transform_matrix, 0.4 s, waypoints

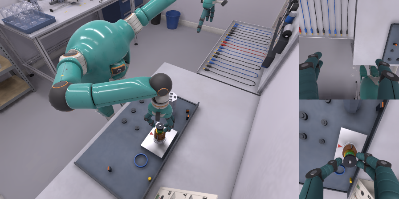R 565 -239 131, 1 0 -100, 94 34 1, 33, tips 0 -25 145, 12 25 146, -12 25 147. L 485 349 301, 0 0 -100, 0 -100 0, 126, tips 0 75 145, 12 -74 147, -12 -74 147. Base. Camera 748 -564 728, -38 54 -76, 83 55 -2
right matrix: -0.341 0.940 0.010 0.565 0.940 0.341 -0.001 -0.239 -0.004 0.009 -1.000 0.131; gripper: 0.033; thumb: 0.000 -0.025 0.145; index: 0.012 0.025 0.146; middle: -0.012 0.025 0.147
left matrix: 1.000 0.001 0.000 0.485 0.001 -1.000 -0.001 0.349 0.000 0.001 -1.000 0.301; gripper: 0.126; thumb: 0.000 0.075 0.145; index: 0.012 -0.074 0.147; middle: -0.012 -0.074 0.147
base: 0.000 0.000 0.000

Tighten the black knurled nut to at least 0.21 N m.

right matrix: -0.336 0.942 0.011 0.565 0.942 0.336 -0.001 -0.239 -0.004 0.010 -1.000 0.132; gripper: 0.010; thumb: 0.000 -0.012 0.142; index: 0.012 0.014 0.145; middle: -0.012 0.013 0.145
left matrix: 1.000 0.001 0.000 0.485 0.001 -1.000 0.000 0.348 0.000 0.000 -1.000 0.301
